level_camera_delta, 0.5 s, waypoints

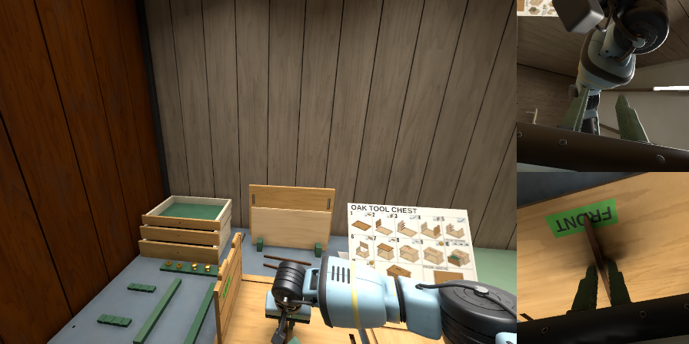R 79 577 422, 4 96 26, -99 0 15, 16. L 74 410 244, 78 -47 41, -51 -86 0, 38. Base. Head -4 17. Camera 618, 0 29 96, 100 0 0

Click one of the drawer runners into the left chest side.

R501503500 L500500500500500500500 B500500500
